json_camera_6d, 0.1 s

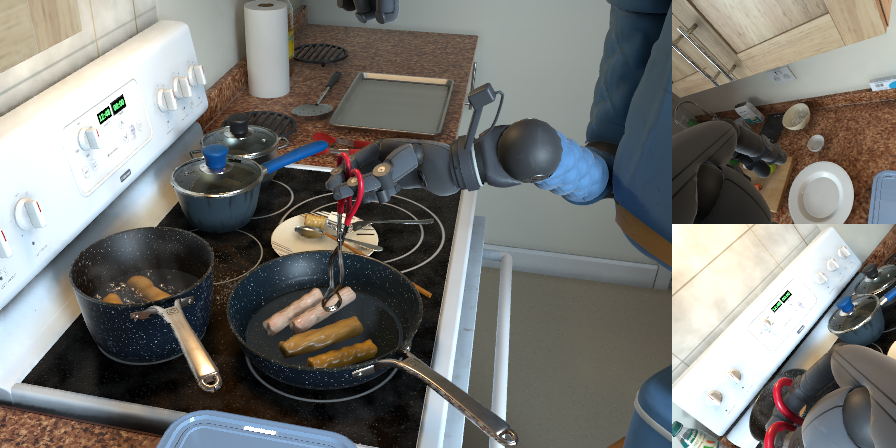R 7 -42 859, -85 46 -25, -43 -33 84, 0, tips 15 46 121, 24 54 124, 6 45 63, -14 43 57. L 66 -173 526, 0 86 51, 85 -27 46, 96, tips 17 13 122, 29 -106 123, 6 -107 125, -18 -107 121. Camera 686, 1 -86 -51
{"right": {"position": [0.007, -0.042, 0.859], "rotation": [-0.307, -0.825, -0.475, -0.428, -0.326, 0.843], "gripper": 0.000, "thumb": [0.015, 0.046, 0.121], "index": [0.024, 0.054, 0.124], "middle": [0.006, 0.045, 0.063], "ring": [-0.014, 0.043, 0.057]}, "left": {"position": [0.066, -0.173, 0.526], "rotation": [-0.529, -0.434, 0.729, 0.849, -0.267, 0.457], "gripper": 0.096, "thumb": [0.017, 0.013, 0.122], "index": [0.029, -0.106, 0.123], "middle": [0.006, -0.107, 0.125], "ring": [-0.018, -0.107, 0.121]}}

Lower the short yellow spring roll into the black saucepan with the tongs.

{"right": {"position": [0.008, -0.041, 0.861], "rotation": [-0.291, -0.838, -0.461, -0.375, -0.344, 0.861], "gripper": 0.000, "thumb": [0.019, 0.059, 0.115], "index": [0.023, 0.043, 0.119], "middle": [0.006, 0.045, 0.063], "ring": [-0.013, 0.043, 0.057]}, "left": {"position": [0.066, -0.173, 0.526], "rotation": [-0.529, -0.435, 0.729, 0.849, -0.266, 0.457], "gripper": 0.096, "thumb": [0.017, 0.013, 0.122], "index": [0.029, -0.106, 0.123], "middle": [0.006, -0.107, 0.125], "ring": [-0.018, -0.107, 0.121]}}
